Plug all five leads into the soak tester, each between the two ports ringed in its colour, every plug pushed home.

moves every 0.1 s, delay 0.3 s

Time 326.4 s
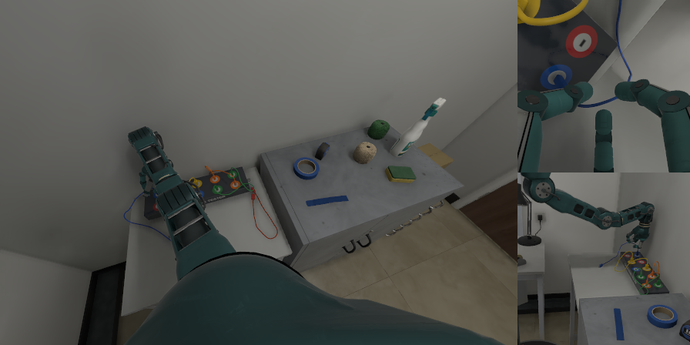C552 R388651343452581465434441454027t500478653i519511652m481511653e445602303

R494497472500482494500
R496497472500482494500
R497498474500482494500
R498498474500482493500
R499498474500482493500
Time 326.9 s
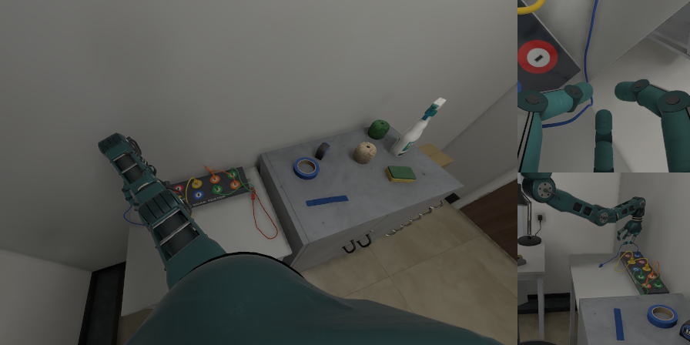C552 R386650329473585454446447435027t500478653i519511652m481511653e438601297

R500498476500482493500
R501498477500482493500
R502499478500483493500
R503501479500483492500
R504503481500483491500
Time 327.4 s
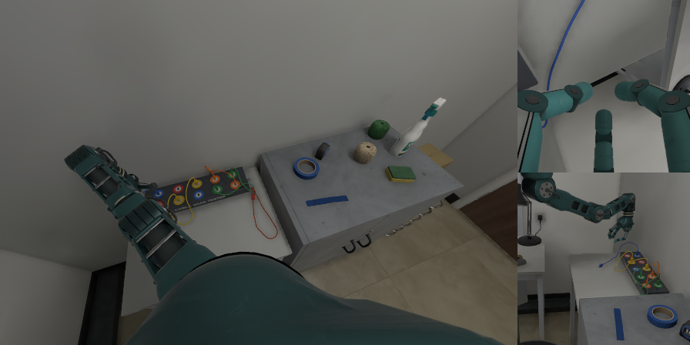C552 R386649314503586450466453418027t500478653i519511652m481511653e431600290

R506505484501484491500
R510513489502485490500
R514522494503486489500
R520532504504491490500
R525538511505496491500
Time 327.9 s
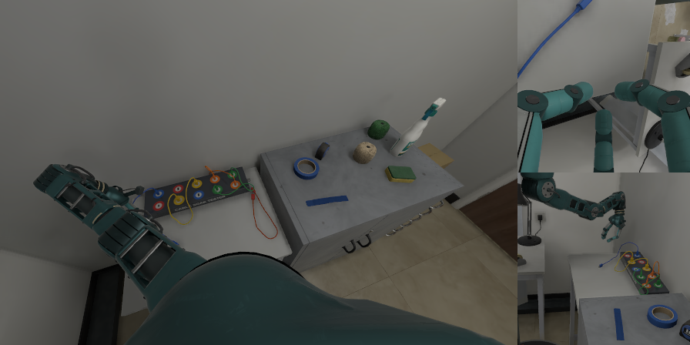C552 R390652305532584456485459410027t500478653i519511652m481511653e426600282

R529530511504497490500
R530518506502495490500
R526515501501496493500
R520516498501498496500
R510510499
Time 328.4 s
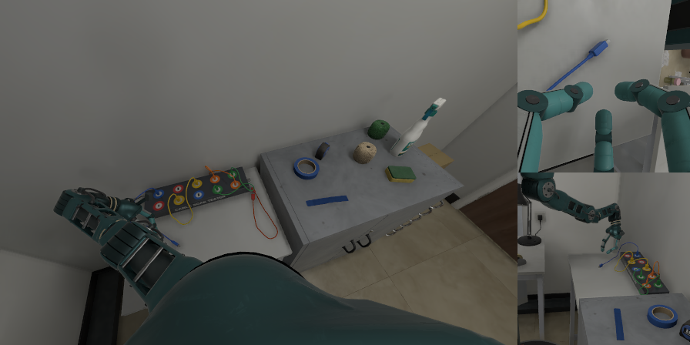C552 R402666308551579465489466407027t500478653i519511652m481511653e429607279

R503503500
hold
hold
R506504498
R511508496500499499500
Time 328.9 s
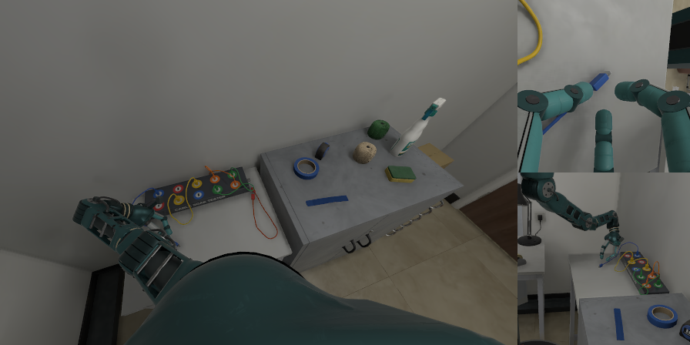C552 R409671308556576467490467406027t500478653i519511652m481511653e432613278

R512509495
R508507496
R505508498
R502509499
R500509500
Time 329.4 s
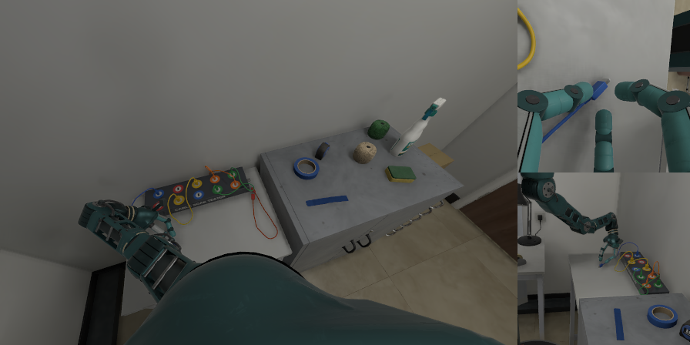C552 R413674306557576468490468406027t500478653i519511652m481511653e436619276

R500507500
R500505500
R500504500
hold
hold
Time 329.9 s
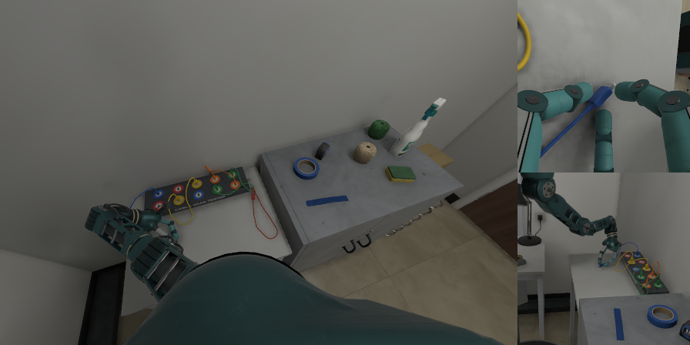C552 R414678306557576468490467406027t500478653i519511652m481511653e436618276

Rt500503500i498499500m503498500
Rt500505500i496498500m505497500
Rt500505500i496498500m505497500
Rt500505500i496497500m505497499
Rt500505500i496497500m505497499
Rt500505500i496497500m505497500
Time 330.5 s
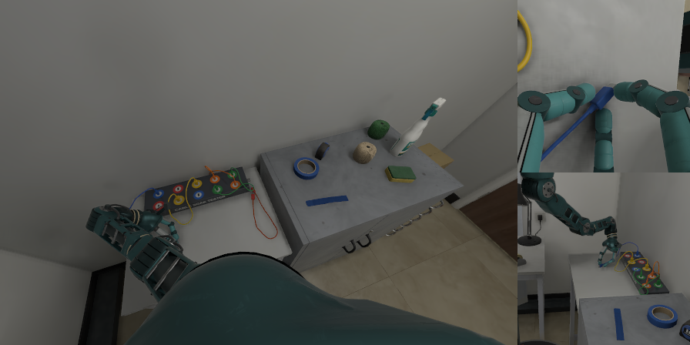C552 R414679306557576468490468406019t500483652i517510653m485509653e436618276

Rt500499500i495497500m501500500
Rt500499499i495497500m500500499
Rt500506497i495497497m507496496
Rt500509497i493496495m510494495
hold
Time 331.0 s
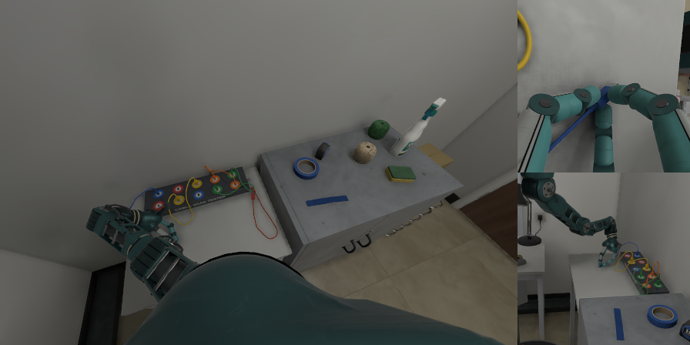C552 R414679306557576468490468406011t500486653i512507653m488507654e436618276

Ri493496496m510494495
Rt500508496m511494494
Rt500509495i493496496m512493493
Rt500510495i492495496m513492493
Rt500511495m515492492
